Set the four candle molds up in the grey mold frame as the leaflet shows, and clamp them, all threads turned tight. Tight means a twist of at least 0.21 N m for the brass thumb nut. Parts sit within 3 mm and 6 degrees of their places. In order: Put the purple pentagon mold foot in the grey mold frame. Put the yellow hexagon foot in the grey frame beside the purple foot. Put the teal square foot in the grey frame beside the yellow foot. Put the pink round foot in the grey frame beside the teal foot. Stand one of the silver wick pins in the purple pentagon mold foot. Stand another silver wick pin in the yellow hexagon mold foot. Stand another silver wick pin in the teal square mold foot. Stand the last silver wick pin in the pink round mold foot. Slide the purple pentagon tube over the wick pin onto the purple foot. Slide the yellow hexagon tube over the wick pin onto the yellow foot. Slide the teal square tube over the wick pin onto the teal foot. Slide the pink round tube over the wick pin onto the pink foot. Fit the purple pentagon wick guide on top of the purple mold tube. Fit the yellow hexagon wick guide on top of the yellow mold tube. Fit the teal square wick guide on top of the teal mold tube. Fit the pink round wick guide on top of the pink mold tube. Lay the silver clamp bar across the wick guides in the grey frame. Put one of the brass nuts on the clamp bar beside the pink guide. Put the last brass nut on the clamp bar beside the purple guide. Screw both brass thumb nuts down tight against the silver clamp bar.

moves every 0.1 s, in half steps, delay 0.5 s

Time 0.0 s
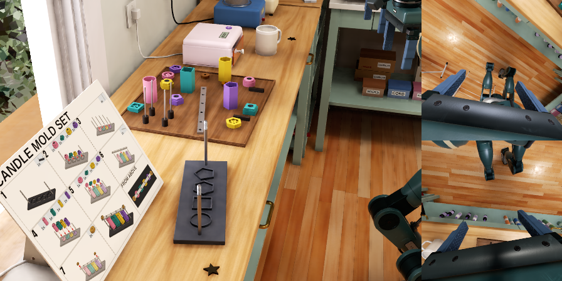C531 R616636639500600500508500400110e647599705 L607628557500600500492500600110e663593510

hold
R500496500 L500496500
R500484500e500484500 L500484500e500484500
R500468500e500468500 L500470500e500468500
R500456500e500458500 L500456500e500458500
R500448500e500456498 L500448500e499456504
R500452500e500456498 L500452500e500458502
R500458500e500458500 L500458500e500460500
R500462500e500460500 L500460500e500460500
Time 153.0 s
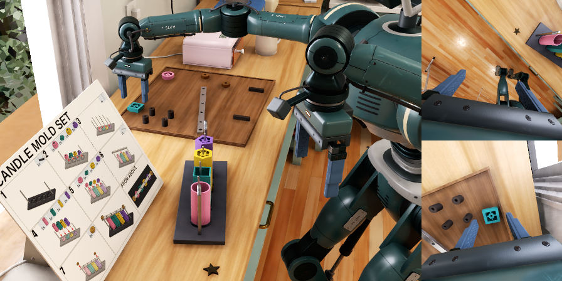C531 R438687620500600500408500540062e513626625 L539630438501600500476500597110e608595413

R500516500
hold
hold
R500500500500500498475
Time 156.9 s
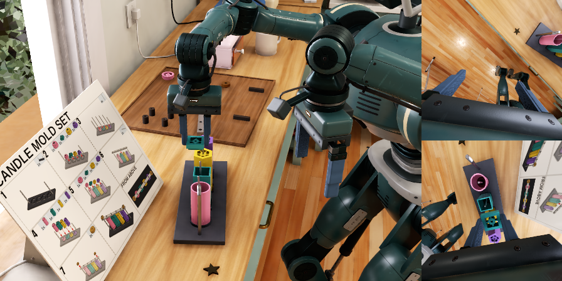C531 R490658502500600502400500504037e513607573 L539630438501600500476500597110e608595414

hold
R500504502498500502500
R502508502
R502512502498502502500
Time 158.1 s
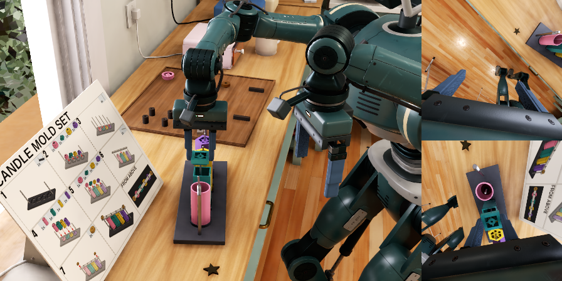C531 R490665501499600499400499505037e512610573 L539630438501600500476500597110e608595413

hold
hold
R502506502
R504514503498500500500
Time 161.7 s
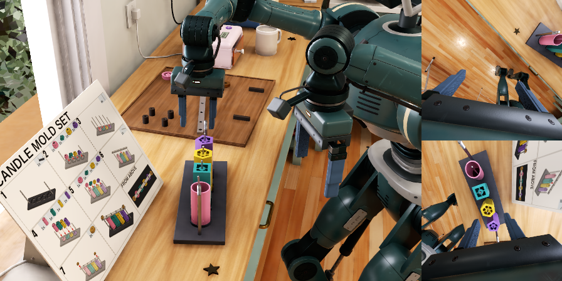C531 R487654526497600497402498521053e511604596 L539630438501600500476500597110e608595413

R477520624498522500500e540516594
R479520624500522502500
R477518624500524502500
R477520624498524502500
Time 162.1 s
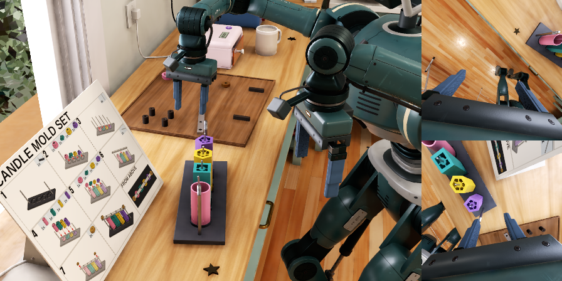C531 R482657550495600495407497537056e514607621 L539630438501600500476500597110e608595413

R477520624498524502503
R477520624498524502500
R477518624498524502500
R477518624498524502500
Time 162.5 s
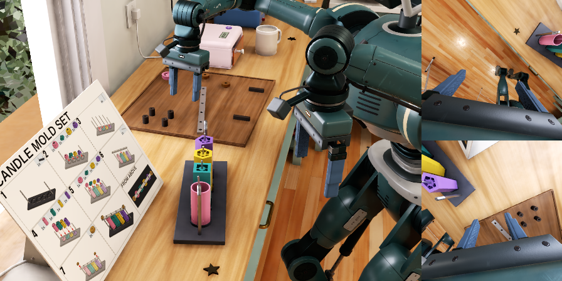C531 R478662577494600494415497552056e524612641 L539630438501600500476500597110e608595413

R477518624497524504500e546512536
R477520624497522504500
R478518622498522502503
R478520622500524502500
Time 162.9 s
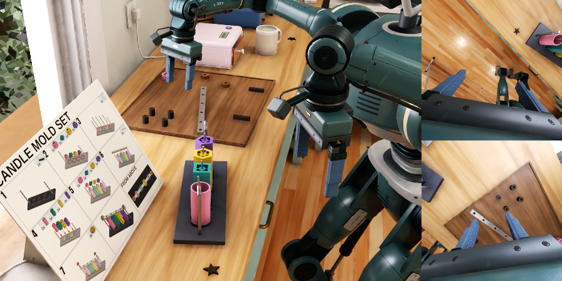C531 R473666604491599493426498567059e536618654 L539630438501600500476500597110e608595413

R477520624500524502500
R479520626498524502500
R478518622497524504503
R478518610497528504500
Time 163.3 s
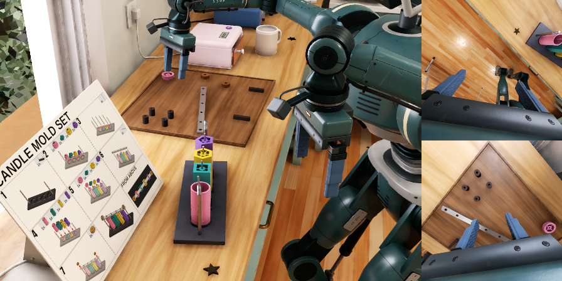C531 R468670631489599493438499579062e544621661 L539630438501600500476500597110e608595413

R481520596497528504500
R484532580500518502500
R487544565
R488548540
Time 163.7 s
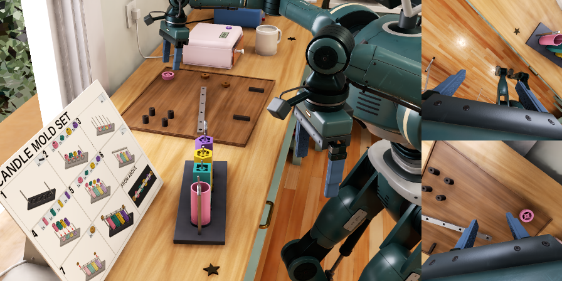C531 R463674658486599493454500589065e546623662 L539630438500600500476500597110e608595414

R492546519
R497528504
hold
hold
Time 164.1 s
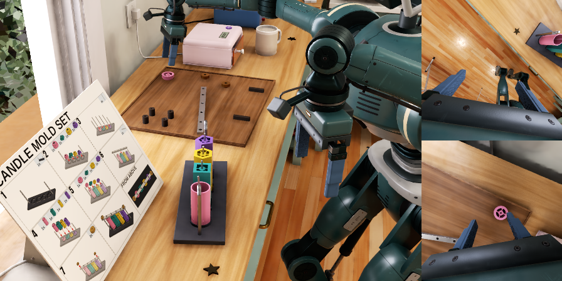C531 R460681676484599494466501594065e541625659 L539630438500600500476500597110e608595414

hold
R500500500
hold
hold
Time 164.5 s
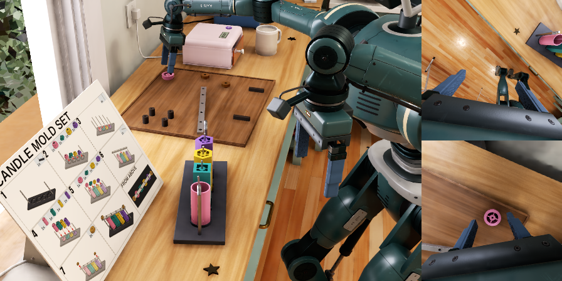C531 R459687679484599494466500594065e538627657 L539630438501600500476500597110e608595414

R500514502500502500495e500498500
R502528502500502500489e498504500
R502532502e498506500
R500528500
R498514500
hold
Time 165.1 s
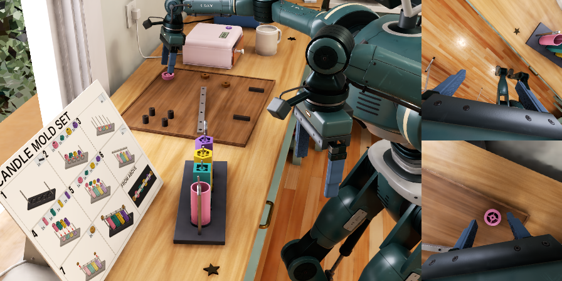C531 R459688679484598494467500594063e538627657 L539630438501600500476500597110e608595413

hold
R500500500500500500475
hold
hold
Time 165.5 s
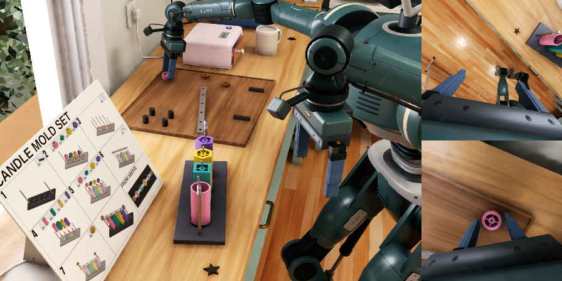C531 R459694679484599494467500594054e538628657 L539630438501600500476500597110e608595413

hold
hold
hold
R502474492
R504450480500498500500
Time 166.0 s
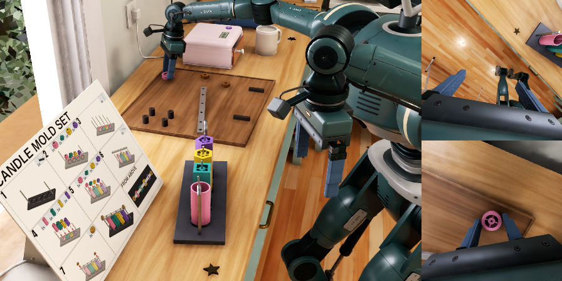C531 R459694679484599494467500594041e538628657 L539630438501600500476500597110e608595413

R510442451500494500500
R512452421500486500500
R514462399500480500500
R517470385498478500500
R518476377498476500500
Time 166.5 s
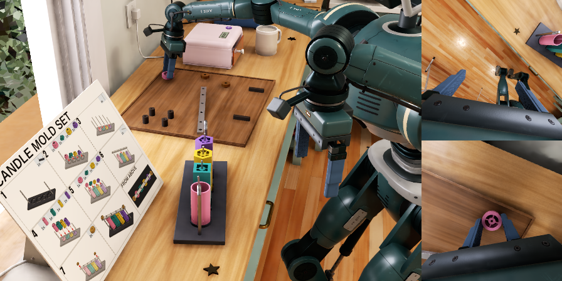C531 R459690678484598494467500594040e540626658 L539630438501600500476500597110e608595413

R519476373500476500500
R519476373500478498500
R520476371498478498500e478484485
R520474371498478500500
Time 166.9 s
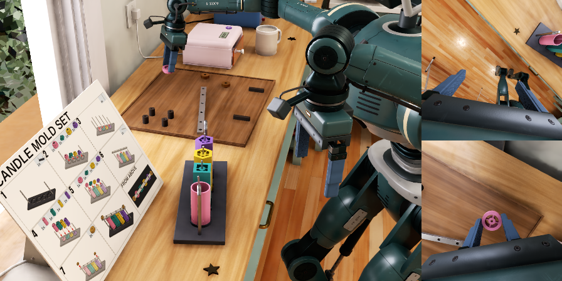C531 R462680657484598492455499589040e546624662 L539630438501600500476500597110e608595413

R520474371498476500500
R520476371500476498500
R519476373500478498500
R519474373500478500500
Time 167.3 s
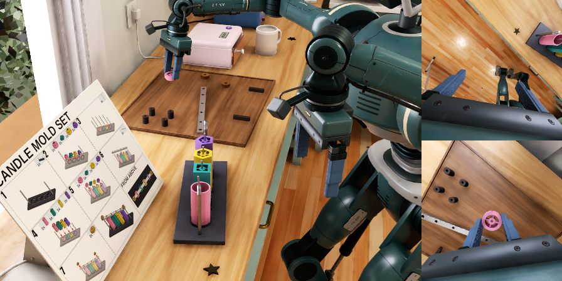C531 R466675633486599491442499581040e545622661 L539630438501600500476500597110e608595414

R519474373498478500500e449472449
R519474373498478500500
R517474373500476500500
R519476373500476500500
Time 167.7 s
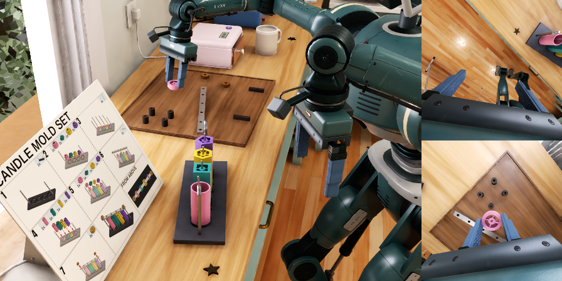C531 R470670605488599488429500570040e536619655 L539630438501600500476500597110e608595414

R519476373498478500500
R519474373498478500500e458472414
R519474373500478500500
R519474375500478502500
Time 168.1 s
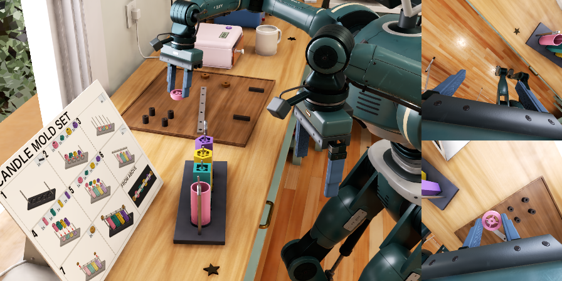C531 R475664577490599486418500557040e524614642 L539630438501600500476500597110e608595413

R519476373500478500500
R519476373498478500500
R521476376498478500500
R519474375500478502500
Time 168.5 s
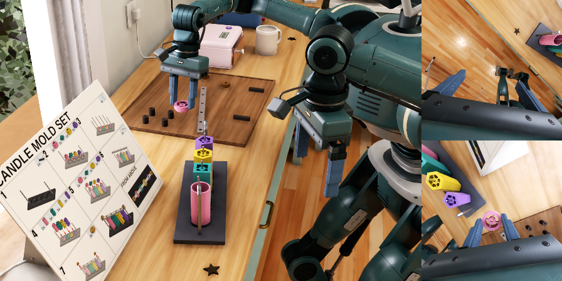C531 R479659550493599485409500542040e515608622 L539630438501600500476500597110e608595414

R519476375500478502500
R518480387498476502500
R515492405498476500500
R511516425500484500500
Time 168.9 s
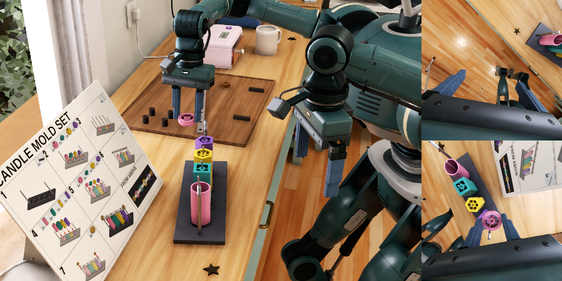C531 R483653522496599484404501527040e510605598 L539630438501600500476500597110e608595414

R507540442
R503552466
R499548485
R498530498
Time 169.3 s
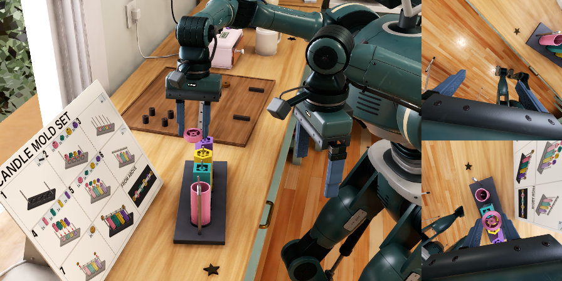C531 R488649497499599483400500509040e513605573 L539630438501600500476500597110e608595413

hold
hold
hold
hold
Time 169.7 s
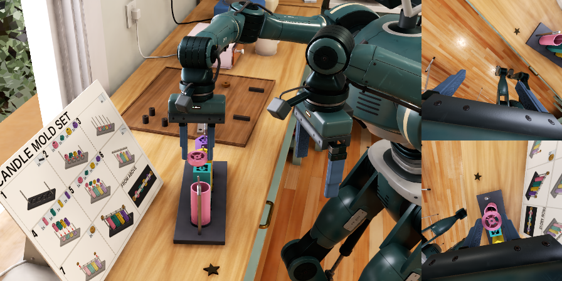C531 R489658486499599484400500505040e515610565 L539630438501600500476500597110e608595413

hold
R502502502498500502500
R502504502496500501500
R502510502
R500514500
R500516500
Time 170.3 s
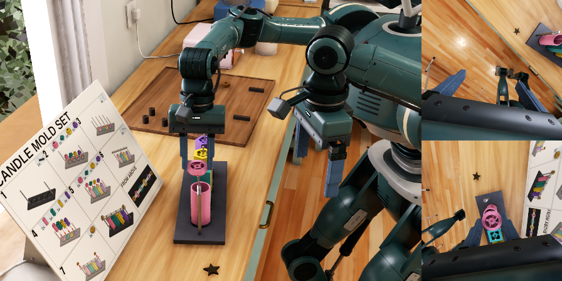C531 R489660486499599483400500505040e515611565 L539630438501600500476500597110e608595413

R500516500
R500516500
R500514500
R500508500
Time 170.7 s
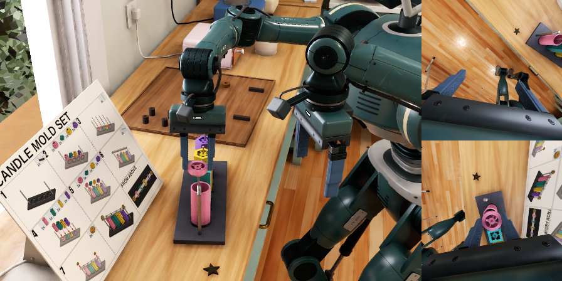C531 R489661486499598482400500505040e514612567 L539630438501600500476500597110e608595413

hold
hold
hold
hold
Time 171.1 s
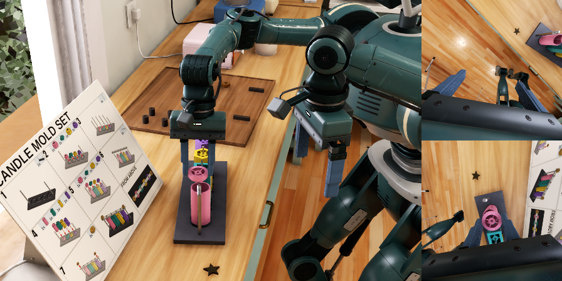C531 R489665486499598482400500505040e513613568 L539630438501600500476500597110e608595413

R502508500
R504514499502498500500
R504516499
R504514499
R504514499
R502512500
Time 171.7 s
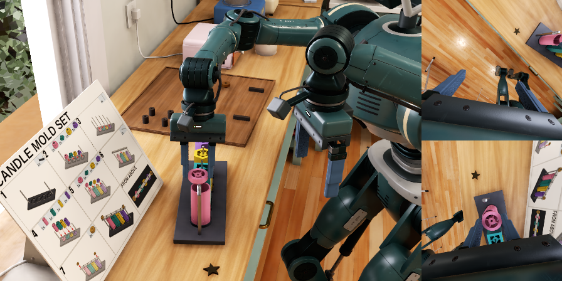C531 R490666486499598482400500505040e513614568 L539630438501600500476500597110e608595413

R500510500
R500510500
R500508500
R500506500
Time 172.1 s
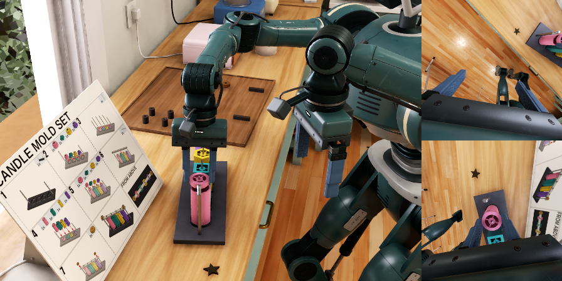C531 R490669486499598482400499504040e513615567 L539630438501600500476500597110e608595413

hold
hold
R498502500
hold
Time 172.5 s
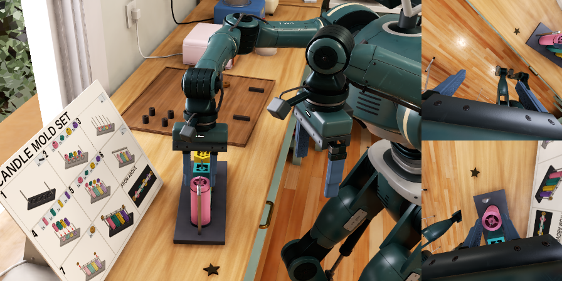C531 R491671486499598482400500504040e513616567 L539630438501600500476500597110e608595413

hold
R500502500500500500512
hold
hold
hold
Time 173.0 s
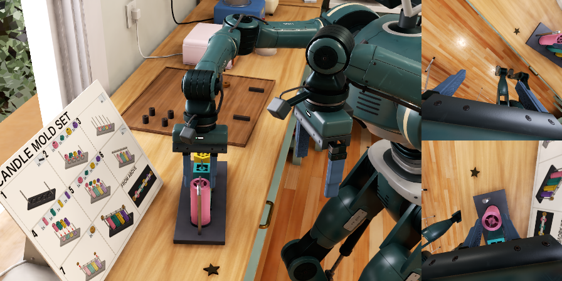C531 R490671486499598482400500504040e513616567 L539630438501600500476500597110e608595413

hold
hold
R500472500
R500444502
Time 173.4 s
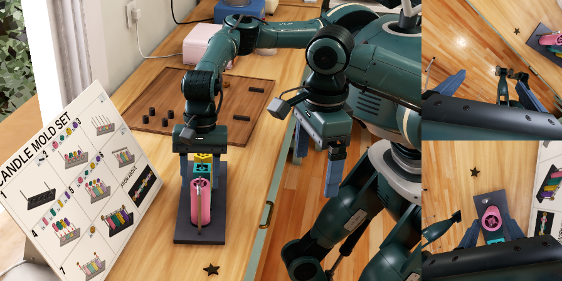C531 R490672486499598482400500504052e513617567 L539630438501600500476500597110e608595413

R500422510
R501418527
R499436555502500500500e494458552
R500468584504500499497e486470579
R497496607504500499500
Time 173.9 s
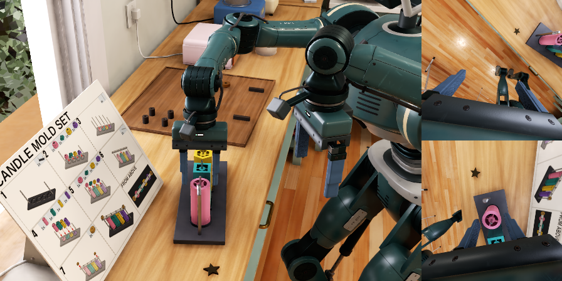C531 R490666486499598482400500504052e513614567 L539630438501600500476500597110e608595413

R498512622504500499500
R499518628506500499500
R499518628506500499500
R497518628506500499500
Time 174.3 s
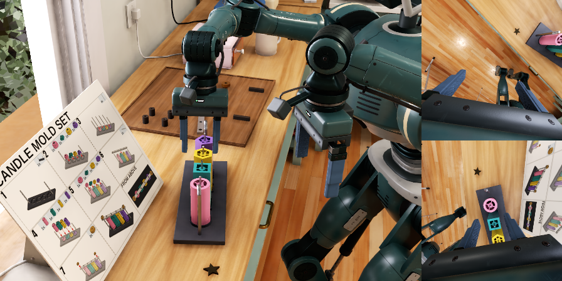C531 R490652497499599483400499504052e512605578 L539630438500600500476500597110e608595413

R497520628507500497500
R498520630507498497497
R499520628506498499500e538510604
R499518628506500499500
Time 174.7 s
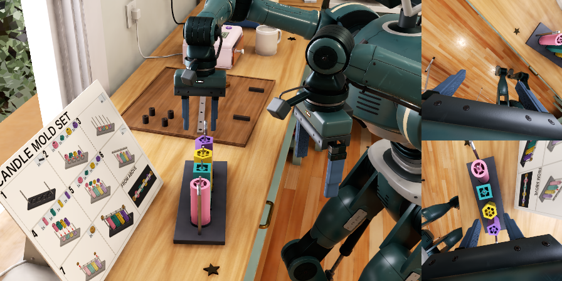C531 R490655524498599487400499504049e510606604 L539630438501600500476500597110e608595413

R499516628506500499500
R497518628506500499500
R497518628506500499500
R497518628506500499500
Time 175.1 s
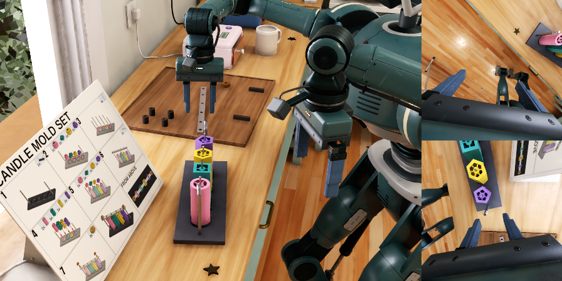C531 R489659552499600490400499503046e516609627 L539630438501600500476500597110e608595413

R497516628506500499496
R499516626506500499500
R498518620506500499500
R499526606
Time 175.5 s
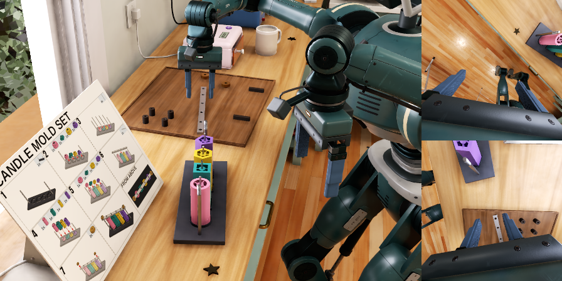C531 R489663580499600494400499503046e528615647 L539630438501600500476500597110e608595413

R499536586504500499500
R498554561
R498568538
R498566518
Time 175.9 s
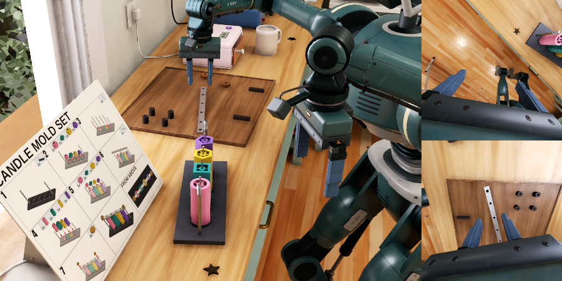C531 R488667610500600498400500503042e542620660 L539630438501600500476500597110e608595413

R499550506
R500528500
hold
hold
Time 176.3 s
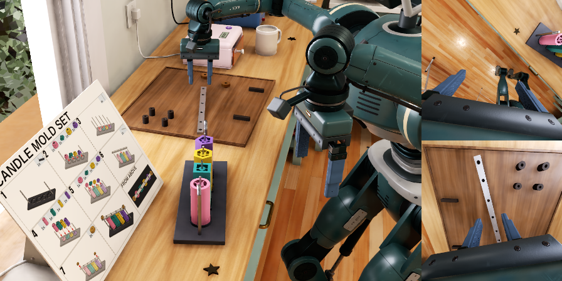C531 R488679622500600500400500503042e550624664 L539630438501600500476500597110e608595413

hold
hold
R503520495500500500497
R508538491500498500493
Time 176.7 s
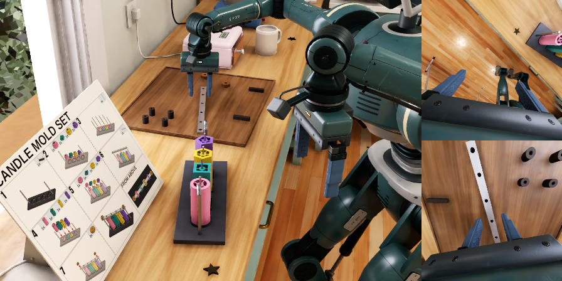C531 R488685622500600500400500503042e550626664 L539630438501600500476500597110e608595413

R507540493e500500498
R503534496500500500495e498498498
R500530498e497502495
R502526500e498504500
R500514500
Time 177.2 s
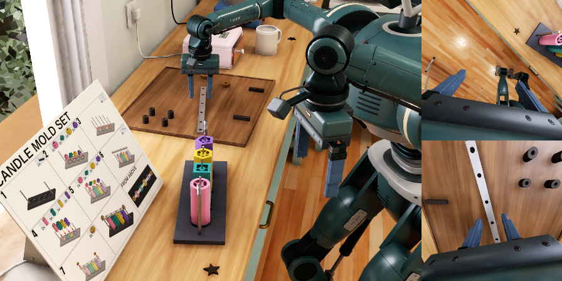C531 R489689621500600500400500502035e550626664 L539630438501600500476500597110e608595413

hold
hold
R500500500500500500476
hold
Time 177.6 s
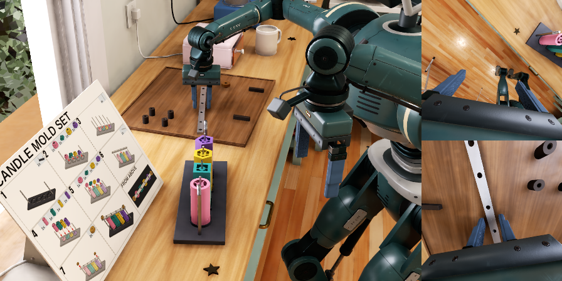C531 R489696621500600500400500502030e549626664 L539630438501600500476500597110e608595413

hold
hold
hold
hold
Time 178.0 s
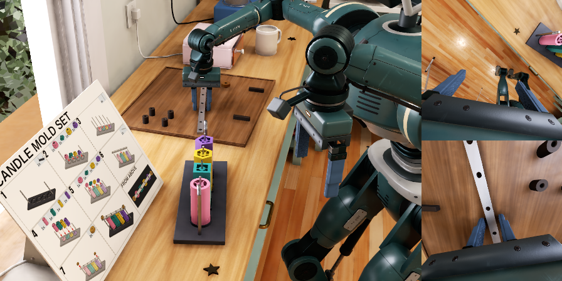C531 R489696620500600500400500502020e549626664 L539630438501600500476500597110e608595413

R500470500
R500436500
R501402494
R502386482
R502394449
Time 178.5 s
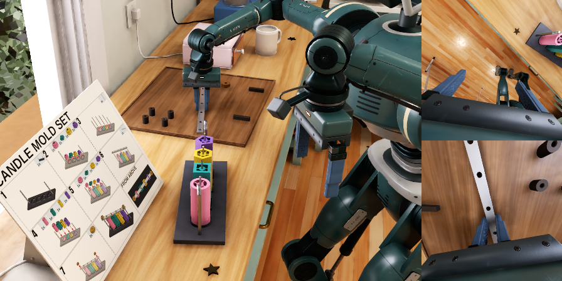C531 R489696620500600500400500502017e549626664 L539630438501600500476500597110e608595413

R500414416e451468470
R502436390e434462454
R502450378e428460443
R501458372500500500500e426460432
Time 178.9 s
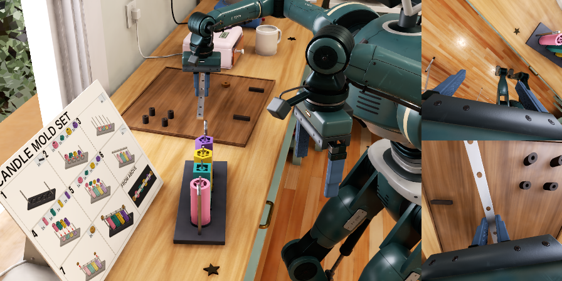C531 R489674618500600500400500503017e550624664 L539630438501600500476500597110e608595413

R501458372e428462422
R502456370e433462415
R501458372e441458407
R501458372500502502500
